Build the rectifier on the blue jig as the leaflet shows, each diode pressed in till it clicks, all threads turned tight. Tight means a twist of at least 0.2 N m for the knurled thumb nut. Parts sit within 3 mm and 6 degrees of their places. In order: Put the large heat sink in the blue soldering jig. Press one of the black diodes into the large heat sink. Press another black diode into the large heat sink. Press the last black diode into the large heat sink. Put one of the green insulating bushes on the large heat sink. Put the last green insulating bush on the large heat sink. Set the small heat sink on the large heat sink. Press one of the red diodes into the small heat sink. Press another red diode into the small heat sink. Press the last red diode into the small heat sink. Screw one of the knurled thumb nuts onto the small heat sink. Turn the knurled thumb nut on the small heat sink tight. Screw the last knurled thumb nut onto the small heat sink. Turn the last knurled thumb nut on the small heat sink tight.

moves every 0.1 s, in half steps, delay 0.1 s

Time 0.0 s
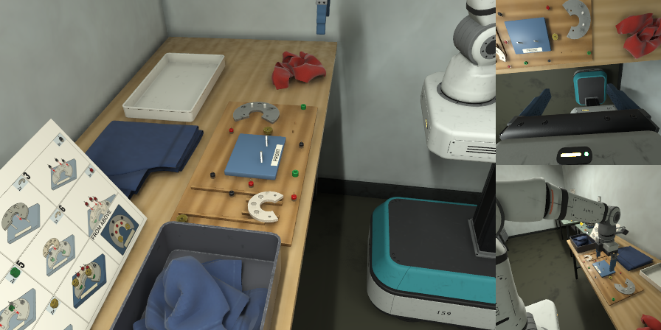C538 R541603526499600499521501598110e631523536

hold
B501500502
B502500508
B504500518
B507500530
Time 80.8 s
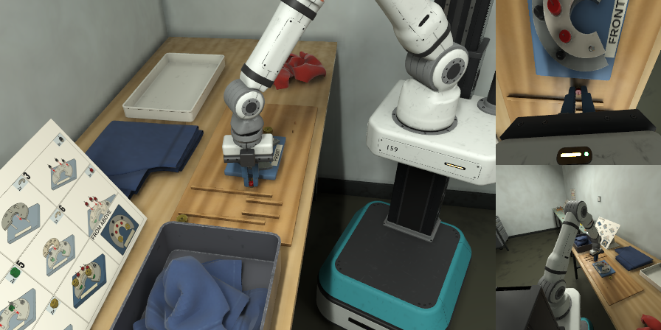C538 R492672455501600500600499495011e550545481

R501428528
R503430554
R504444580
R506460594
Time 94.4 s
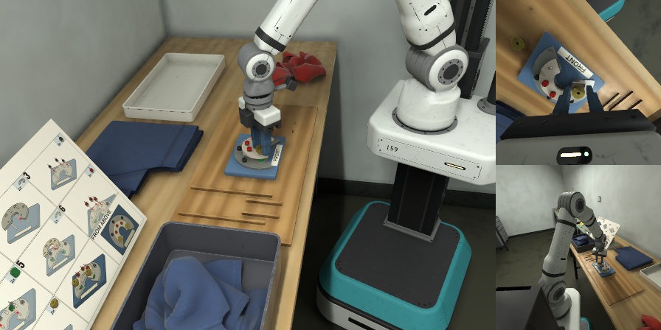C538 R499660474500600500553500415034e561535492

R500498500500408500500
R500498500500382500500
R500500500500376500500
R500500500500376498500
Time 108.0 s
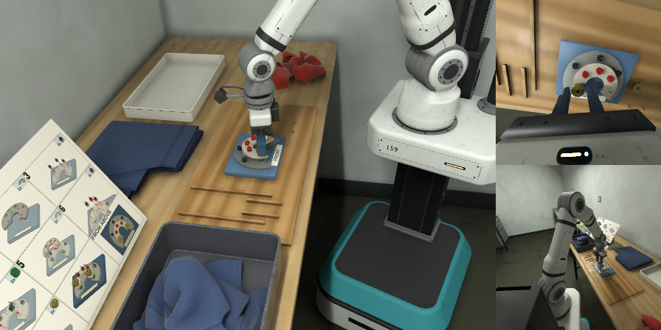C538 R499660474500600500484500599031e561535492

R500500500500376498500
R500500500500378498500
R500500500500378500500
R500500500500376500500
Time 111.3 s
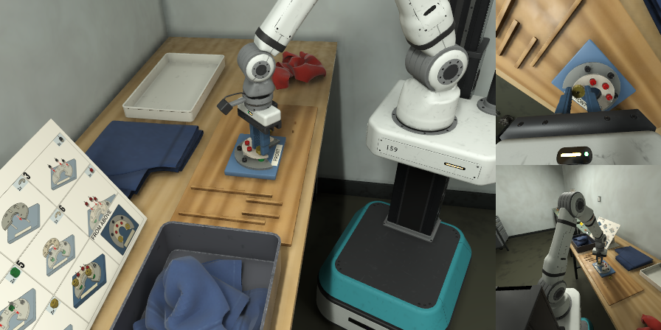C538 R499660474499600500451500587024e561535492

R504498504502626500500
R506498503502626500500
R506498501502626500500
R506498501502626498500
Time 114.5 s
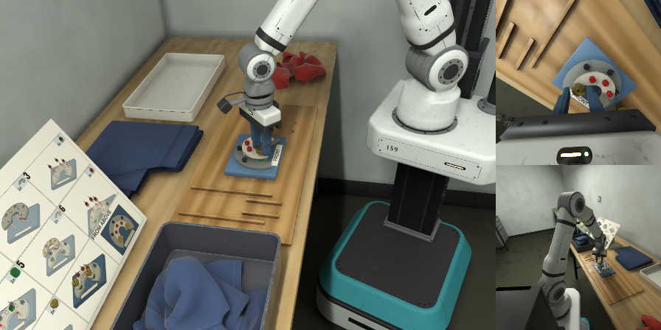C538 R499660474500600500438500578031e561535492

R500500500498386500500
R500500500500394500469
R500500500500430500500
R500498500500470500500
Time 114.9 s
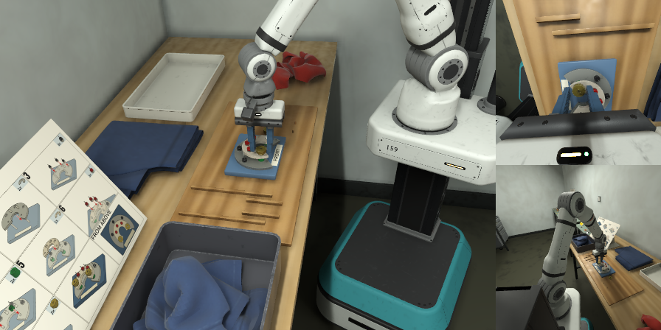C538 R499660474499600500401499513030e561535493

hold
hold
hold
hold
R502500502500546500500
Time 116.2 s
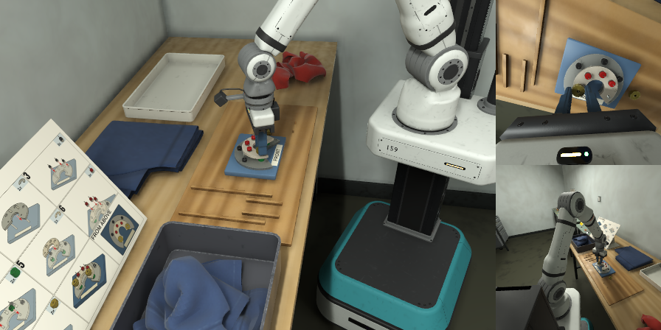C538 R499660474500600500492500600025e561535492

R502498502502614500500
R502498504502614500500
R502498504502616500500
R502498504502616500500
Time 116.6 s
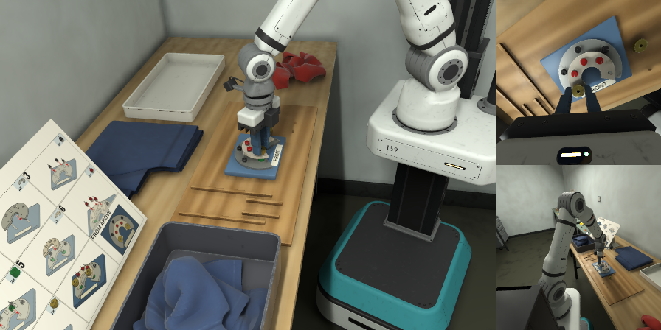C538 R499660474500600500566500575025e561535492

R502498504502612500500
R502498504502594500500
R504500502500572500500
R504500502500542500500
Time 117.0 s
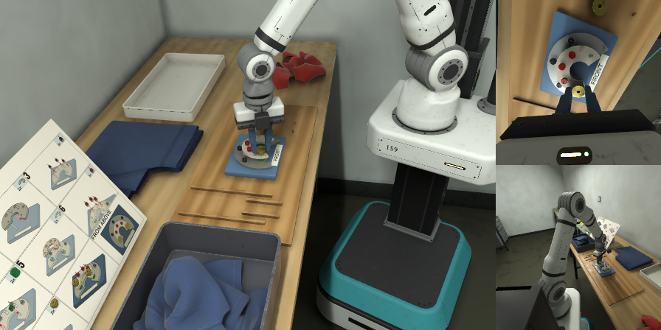C538 R499660474500600500599500514024e561535492

hold
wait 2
R500500500500500500500
hold
hold
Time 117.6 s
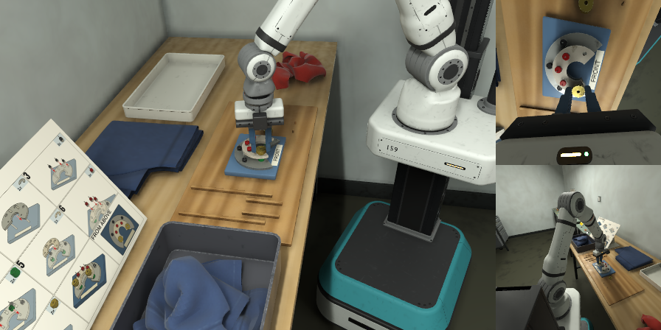C538 R499660474499600500600501504024e561535492

hold
R500500500500500500510
R500500500500500500507
hold
hold
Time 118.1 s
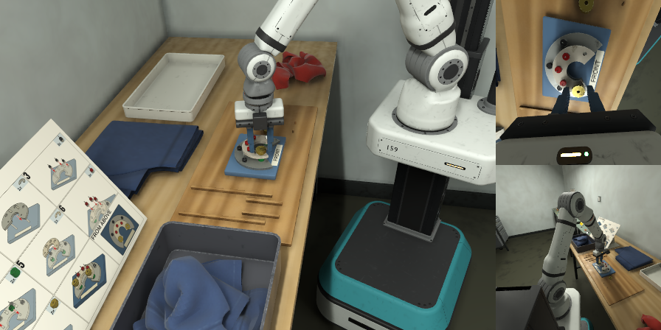C538 R499660474499600500600501504034e561535492

R502488502500504500500
R503464506500506498500
R505448514500490498504
R507454529500452498500
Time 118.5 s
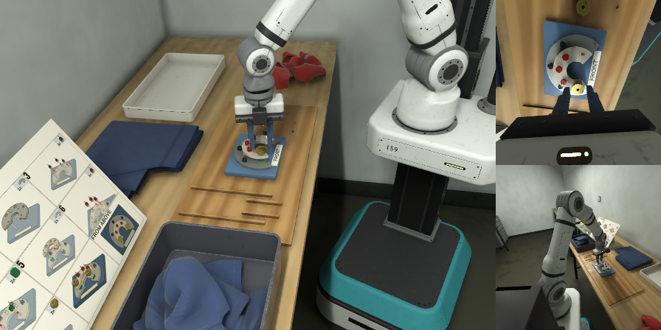C538 R499655475500600500600500502031e563533493

R508474543500418500500
R509492553500406500500
R512504555500404500500
R512510555500404498500
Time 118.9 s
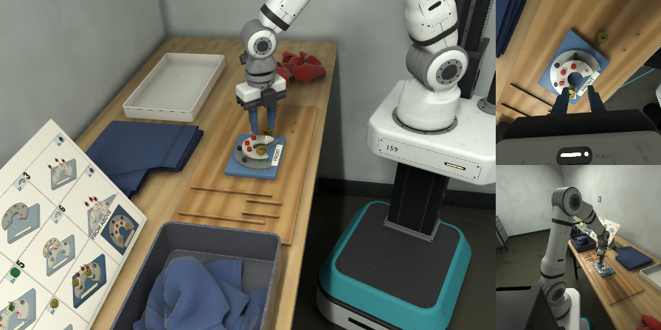C538 R501651484500600500583500555035e568530498

R510512555500404500500
R510512555500404500500
R512514555500402500500
R511514553500402500500
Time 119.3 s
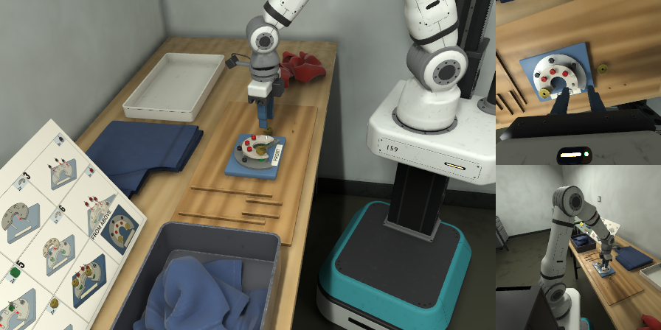C538 R503653496500600500529500596035e569530502

R511514553502404500500
R509516553502404500500
R507522552500406500500
R504532544500410500500
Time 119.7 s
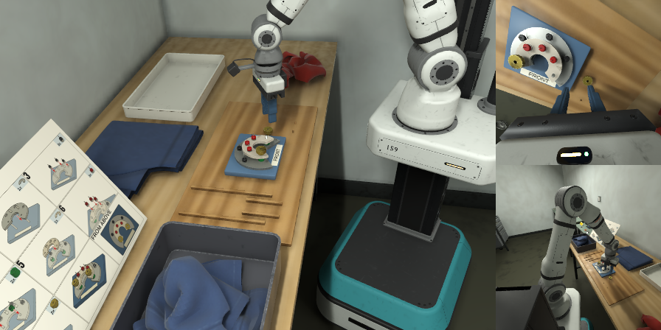C538 R505657507500600500461500592035e569530506

R499538530500428500500
R495538511502460500500
R492530499
R496516496500498500500
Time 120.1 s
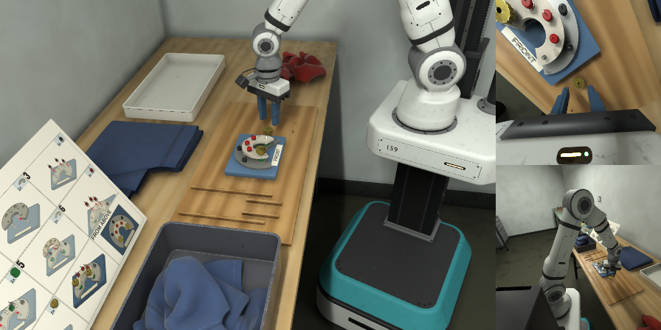C538 R505664512500600500427500568035e563532509

hold
hold
hold
R500512500
R498526500
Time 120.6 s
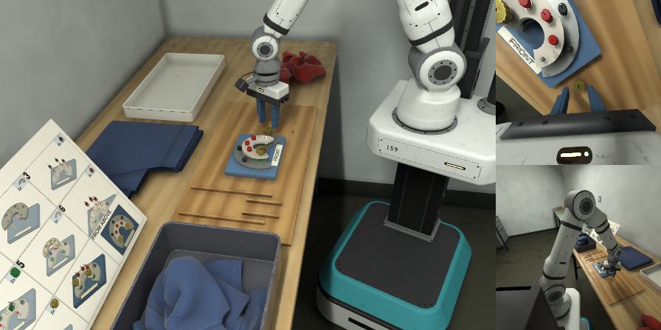C538 R504666512500600500427500568035e561534509

R498528500
R500520500
R502510500
hold
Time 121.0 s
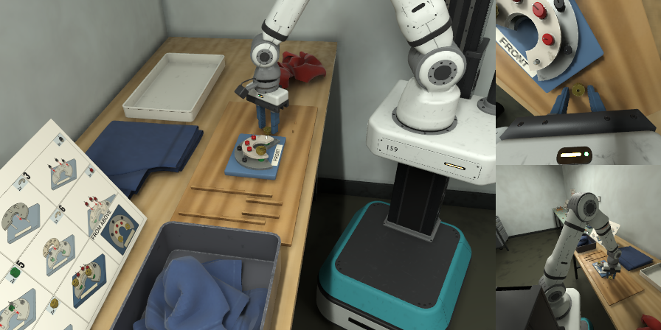C538 R504670512500600500427500568035e557536509

hold
R500498500500500500465
hold
hold
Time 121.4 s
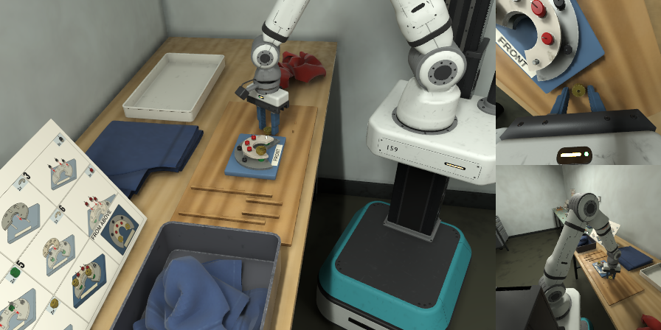C538 R504671512500600500427500568034e557536509

R500500500
hold
hold
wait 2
R500478498500492500500
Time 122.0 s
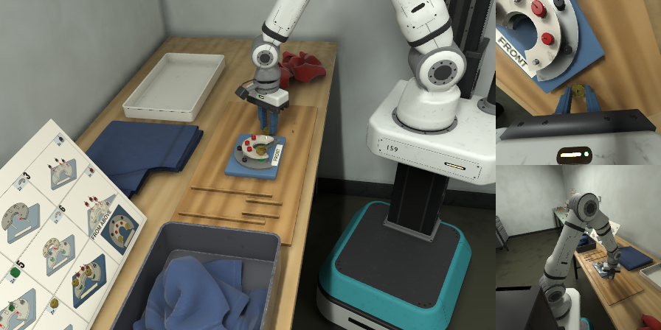C538 R504671512500600500427500568025e557536509

R499456494500480500500
R499452486500450500500
R498464482500422500500
R496474478500408500500
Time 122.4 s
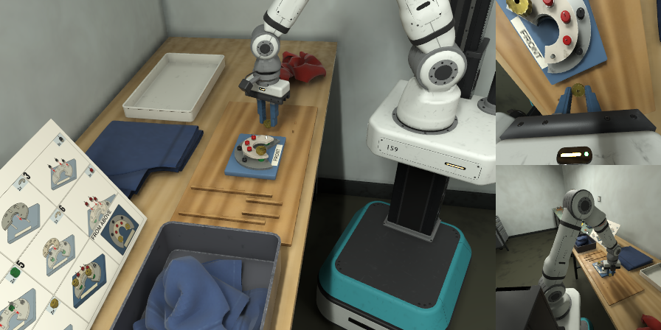C538 R504663510500600500412500547025e562533508

R497476474500404500500
R497478472500404500500
R497480470498404498500
R497482470498406498500
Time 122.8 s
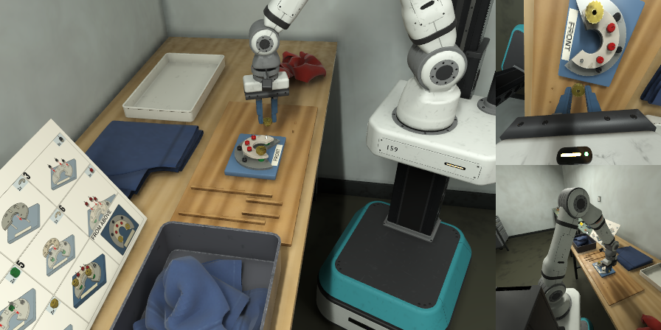C538 R503658504500600500402500481025e566531506

R497482470498406500500
R497484468500404500500
R497486468500404500500
R497488468498404500500
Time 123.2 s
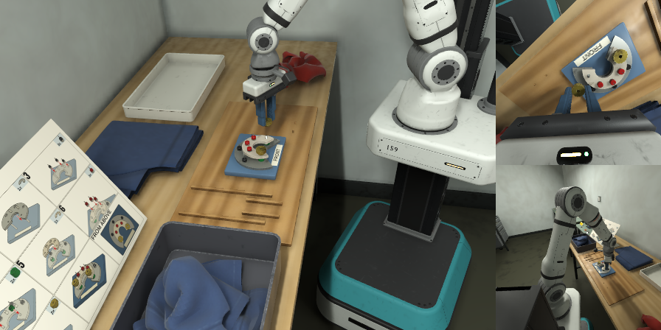C538 R503655498500600500437500422025e568530503

R497492468498410500500
R497506474500438500500
R498518484500470500500
R499520492
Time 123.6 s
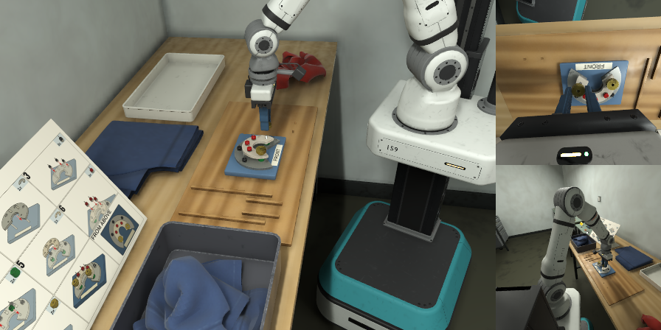C538 R502655492500600500485500401025e568530501

R500514498
R500506500
R500502502500500500500
hold
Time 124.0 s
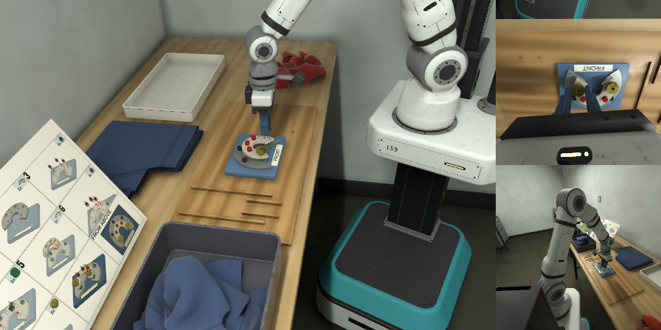C538 R502658491500600500487500401025e565532500

hold
R500502498
R498506498
R498508498
R500508500
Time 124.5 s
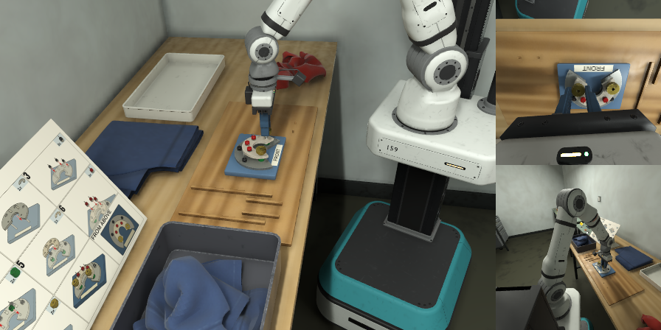C538 R502658491500600500487500401025e565532500

R502508500
R500508500
hold
hold
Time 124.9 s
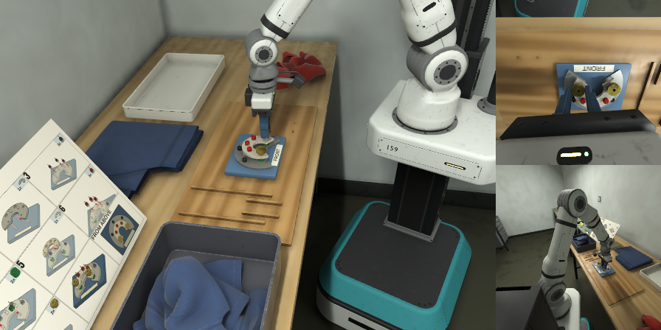C538 R502659491500600500487500401025e564532500

R500506500500548500500
R500506500500598500500
R500506500500622500500
R500506500500624500500
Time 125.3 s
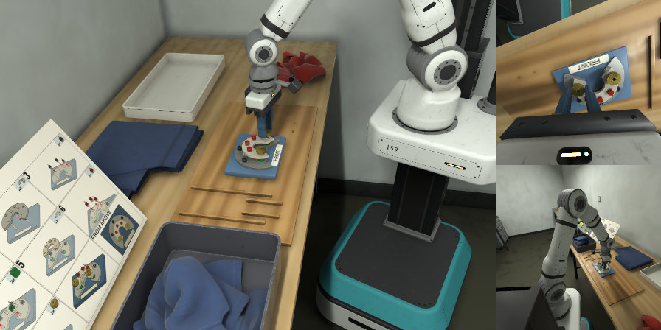C538 R502659491500600500446500416025e564532500

R500506498500624500500
R500506498502624500500
R500506498502624500500
R498506498500624500500
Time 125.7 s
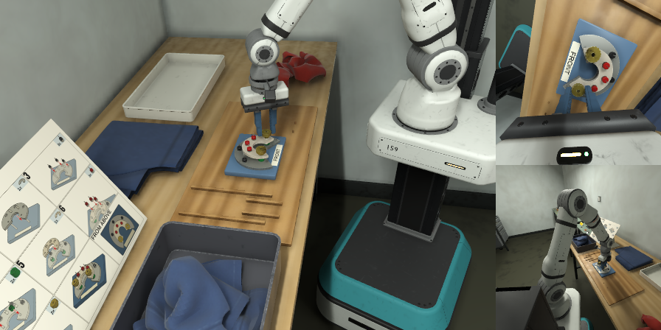C538 R502659492500600500401500488025e564532500

R498506498500624502500
R498506498500626502500
R496506498500626502500
R496506498500624500500
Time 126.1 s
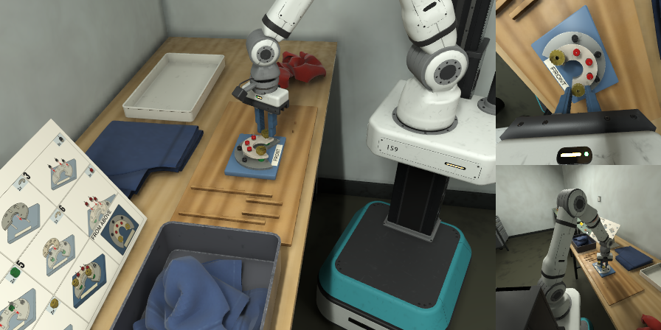C538 R503659491500600500428500570025e564532500

R496506500500624502500
R494506501502624502500
R494506501502624502500
R494506503502624502500
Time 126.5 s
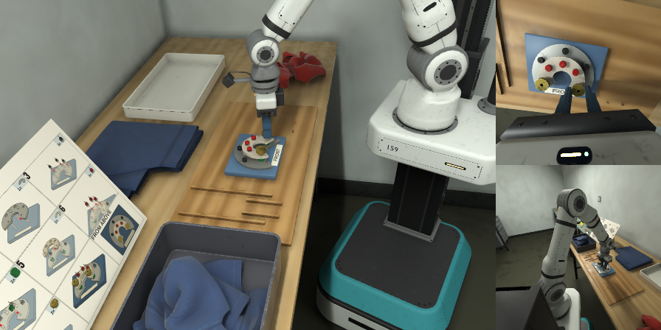C538 R503659491500600500508500600025e564532500

R494506503502624502500
R496506504502624502500
R496506504502626502500
R497504506502626500500
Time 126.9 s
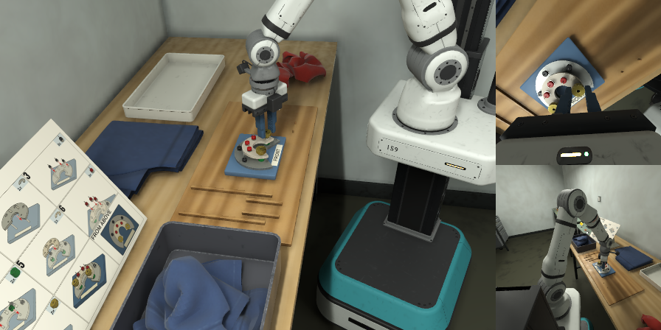C538 R503660491500600500582500557025e564532500

R499504506502624500500
R499504506502624500500
R499504506502624500500
R501504506504624500500
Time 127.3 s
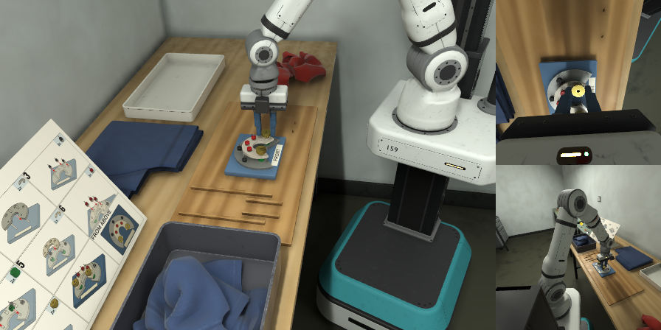C538 R502660491500600499596500472025e564532500

R501504506504624500500
R503504506502616500510
R503504506502578500506
R502504504502526500500
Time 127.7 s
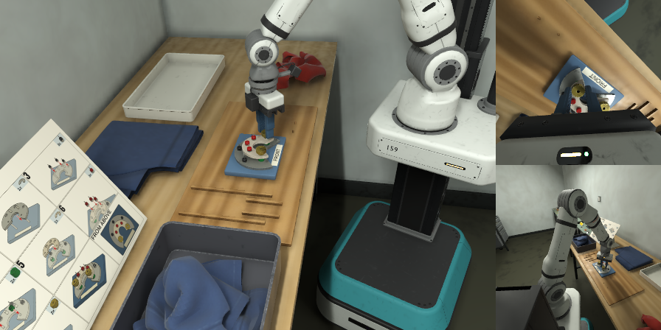C538 R502660491500600499544499410031e564532500

R500500500502460500500
R500500500500408500500
R500500500500382500500
R500500500500376500500
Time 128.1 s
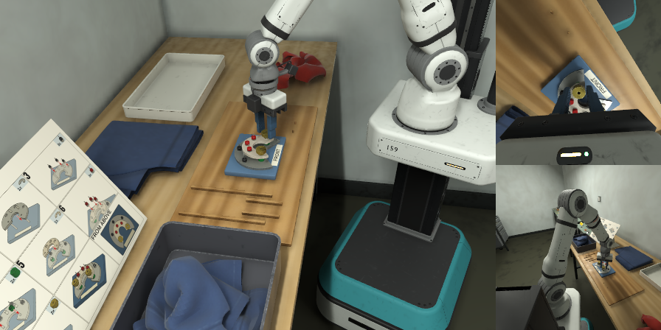C538 R502660492500600500573500432031e564532500

R500500500500376498500
R500500502498376498500
R500500502498376498500
R500498500498378500500
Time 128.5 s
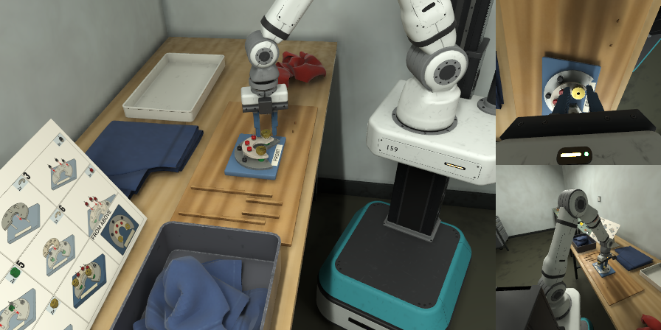C538 R502660492500600500599499515031e563533500

R500500500500378500500
R500500500500376500500
R500500500500376500500
R500500500500378500500
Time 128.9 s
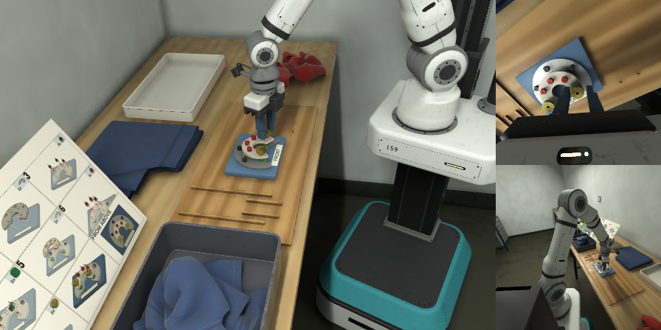C538 R502660492500600500551500586031e564532500

R502500500500378498500
R500500500500376498500
R500500500498376500500
R500500500498376500500
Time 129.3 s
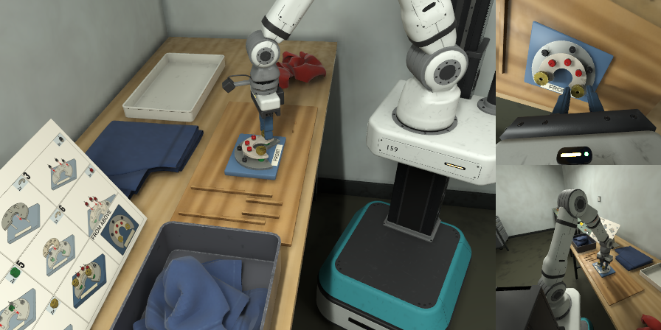C538 R502660492500600500465500594031e564532500

R502500500500378500500
R500500500500378500500
R500500500500376500500
R500498502500376500500
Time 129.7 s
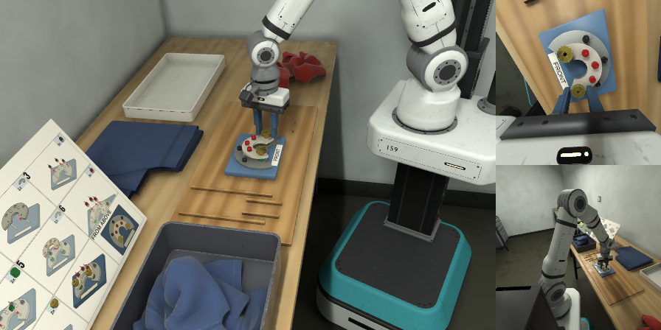C538 R503660492499600500405500533031e564532500

R500500500500376500500
R500500500500378498500
R500500500500378498500
R500500500500376500500
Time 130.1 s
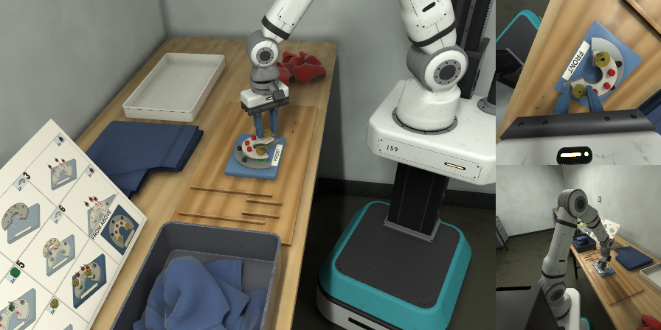C538 R503660492500600500415500447031e564532500

R502500500498376500500
R502500500498384500469
R500498502500424500500
R500498500500468500500
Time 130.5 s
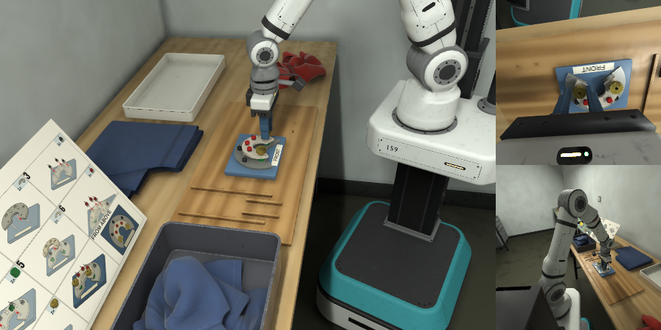C538 R503660491500600499483499402026e564532500

hold
hold
hold
hold
R500498504500550500500
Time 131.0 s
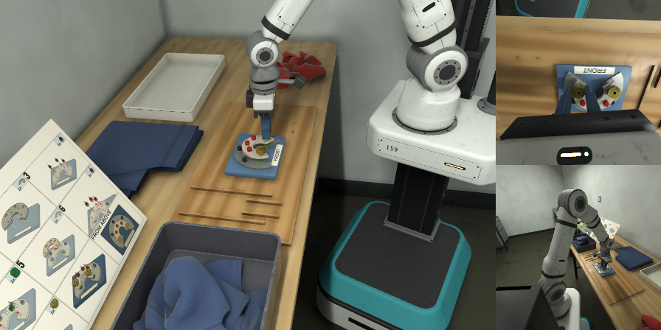C538 R503660491500600499490500401024e564532500

R500498504502600500500
R500498504502624500500
R501498506502626500500
R501498506502626500500
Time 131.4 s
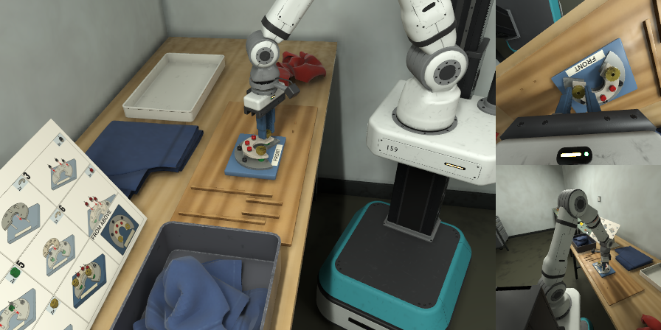C538 R503660491500600499430499428024e564532500

R503498506502626500500
R503498506502626500500
R503498506502626500500
R503498506502626500500
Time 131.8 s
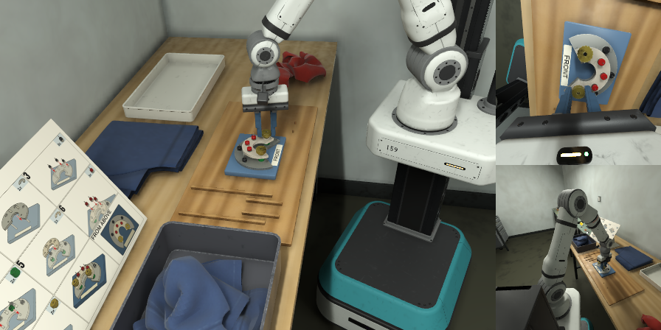C538 R502660491499600499400499509024e564532500

R503498506502626500500
R503498506502626498500
R503498506502626498500
R505498506502626498500
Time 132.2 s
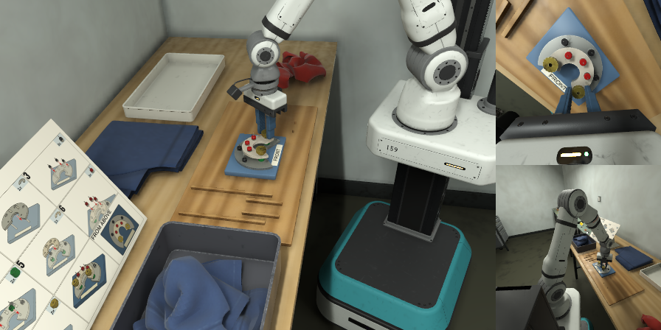C538 R502660491499600499444500583024e564532500

R505498506502626500500
R505498506502628498500
R505498506502628498500
R504498504502626498500
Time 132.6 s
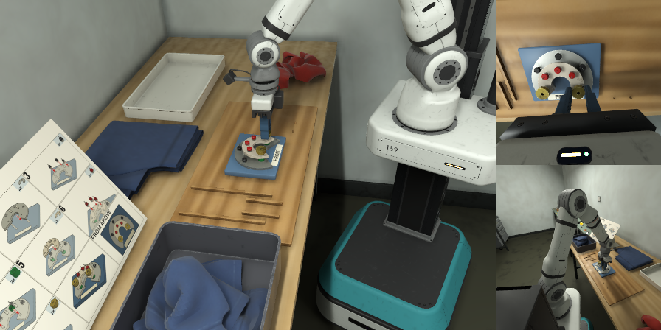C538 R502660491499600500530501595024e564532500

R504498504502626498500
R504498504502626498500
R504498504502626498500
R504498504502626500500
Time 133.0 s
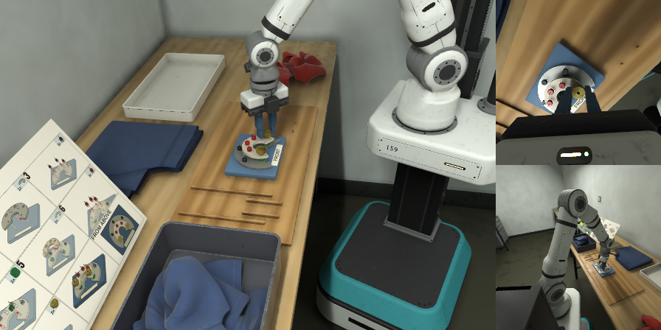C538 R502660491500600500593500537024e564532500

R504498504502626500500
R502498504502626498500
R502498504502628498500
R502498504502628500500
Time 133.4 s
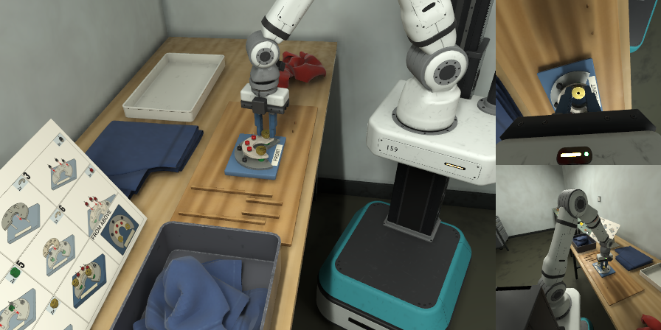C538 R503660491500600500587500451024e564532500

R502498504502618500510
R502498504500578500507
R502498504500528500500
R500498502502462500500
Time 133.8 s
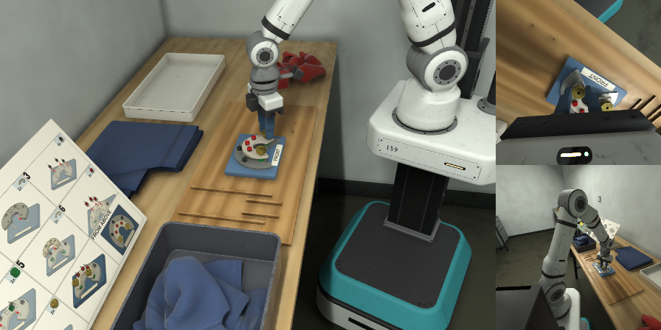C538 R503660492500600499538499408031e564532500

R500498500502408500500
R500500500500382500500
R500500502498378498500
R500500500500376498500
